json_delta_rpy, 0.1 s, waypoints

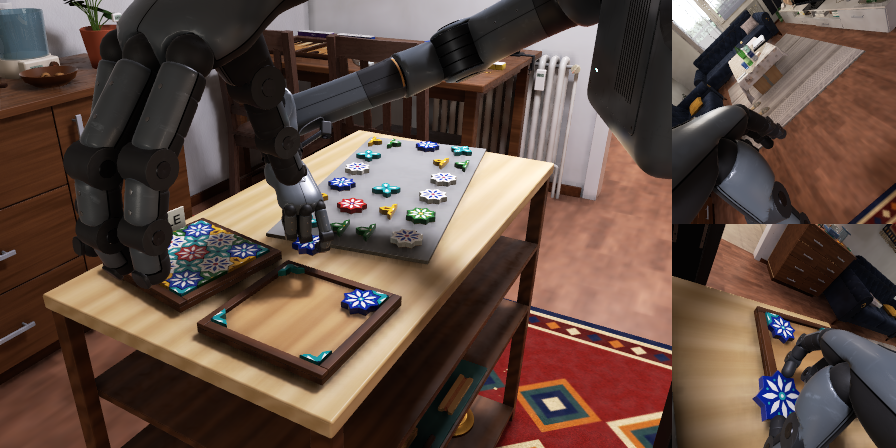R 509 -126 831, -1 0 -100, -51 86 1, 26, tips 17 17 108, 27 75 109, 6 45 64, -14 43 56. L 429 443 1162, 0 1 -100, -49 -87 0, 96, tips 17 13 122, 29 -106 123, 6 -107 125, -18 -107 121. Base. Camera 315 716 1285, 16 -89 -44, -99 -17 -1

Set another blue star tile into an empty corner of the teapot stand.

{"right": {"position": {"x": 6.8, "y": 26.4, "z": -0.9}, "rotation": {"roll": 0.1, "pitch": 0.1, "yaw": 1.5}, "grip": 0.11, "thumb": {"thumb_x": 1.3, "thumb_y": 6.9, "thumb_z": -1.2}, "index": {"index_x": 0.0, "index_y": -6.0, "index_z": -1.6}, "middle": {"middle_x": 0.0, "middle_y": 0.1, "middle_z": 0.0}, "ring": {"ring_x": 0.1, "ring_y": 0.0, "ring_z": -0.1}}, "left": {"position": {"x": -0.6, "y": -0.3, "z": 0.3}, "rotation": {"roll": 0.1, "pitch": 0.0, "yaw": 0.0}}}
